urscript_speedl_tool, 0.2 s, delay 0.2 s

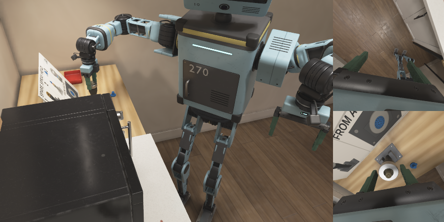R -362 713 1173, 0 100 0, 15 0 99, 63. L 390 511 568, 1 100 1, -87 0 49, 110. Base. Camera 1710, 2 60 80, 100 -4 0

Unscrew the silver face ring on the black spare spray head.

speedl(in_tool([0.000, 0.001, 0.001, -0.01, 0.00, 2.03]), a=5) # right
rq_move(109) # right
speedl(in_tool([0.000, 0.000, 0.000, 0.00, 0.00, 0.00]), a=5) # left
rq_move(0) # left
set_base([0.000, 0.000, 0.00])
